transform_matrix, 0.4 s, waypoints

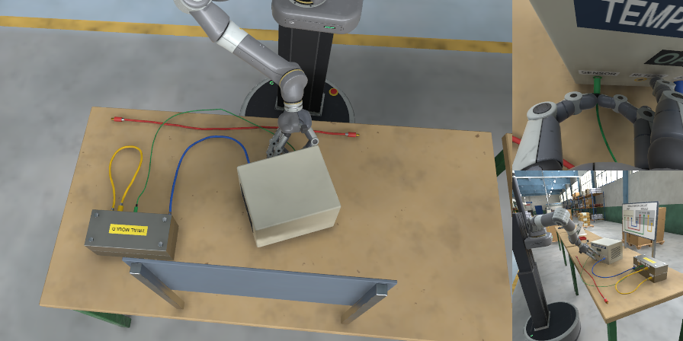R 530 54 914, 59 20 -78, 42 -90 8, 0, tips 0 -13 158, 30 97 175, 0 9 160, -30 96 175. Base. Camera 1248 93 2408, -39 -10 -91, -19 98 -3
matrix: 0.693 0.420 0.586 0.530 0.376 -0.904 0.203 0.054 0.615 0.080 -0.784 0.914; gripper: 0.000; thumb: 0.000 -0.013 0.158; index: 0.030 0.097 0.175; middle: 0.000 0.009 0.160; ring: -0.030 0.096 0.175
base: 0.000 0.000 0.000

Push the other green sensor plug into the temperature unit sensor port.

matrix: 0.690 0.418 0.590 0.541 0.376 -0.905 0.201 0.057 0.618 0.084 -0.782 0.915; thumb: 0.000 0.002 0.148; index: 0.030 0.095 0.176; middle: 0.000 -0.014 0.145; ring: -0.030 0.094 0.176
